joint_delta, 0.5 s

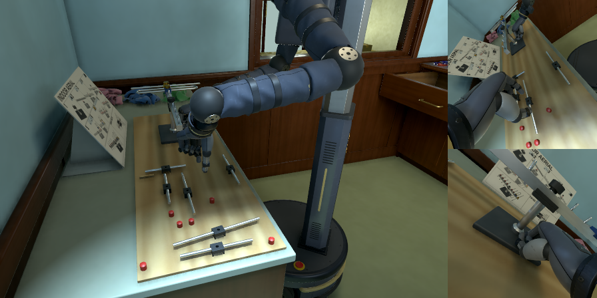R joints 16 -3 -55 67 -12 -23 28, 474 166 791, 26 24 -93, 71 60 36, 0, tips 34 67 99, 20 42 63, 5 40 64, -10 37 58, -22 37 54. L joints -50 35 54 93 95 -80 -88, 169 554 907, 1 0 -100, -73 68 -1, 21, tips 15 -22 125, 15 -72 125, 6 -43 74, -10 -40 66, -22 -39 60. Torso joints 826. Base. Camera -166 1140 1298, 37 -80 -46, -91 -42 -1

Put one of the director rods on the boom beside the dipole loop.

R497493507473482512502500t498491508i500499501m500500500r500500500l500500501 L540555507210525442278501t500500500i500500500m500500500r500500500l500500500 B500500500
